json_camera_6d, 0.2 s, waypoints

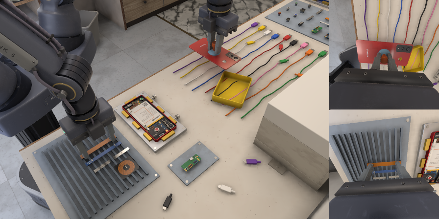R -167 88 662, 4 66 75, 77 -50 40, 66. L 156 -194 824, 5 66 75, 64 55 -53, 18. Camera 1372, -5 -66 -75
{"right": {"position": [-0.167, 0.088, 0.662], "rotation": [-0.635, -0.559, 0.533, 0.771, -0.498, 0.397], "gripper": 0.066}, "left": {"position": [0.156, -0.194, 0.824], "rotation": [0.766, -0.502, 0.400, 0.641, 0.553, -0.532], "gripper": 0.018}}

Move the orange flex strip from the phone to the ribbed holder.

{"right": {"position": [-0.167, 0.089, 0.662], "rotation": [-0.635, -0.559, 0.533, 0.771, -0.498, 0.397], "gripper": 0.081}, "left": {"position": [0.156, -0.195, 0.824], "rotation": [0.766, -0.503, 0.400, 0.641, 0.554, -0.532], "gripper": 0.000}}
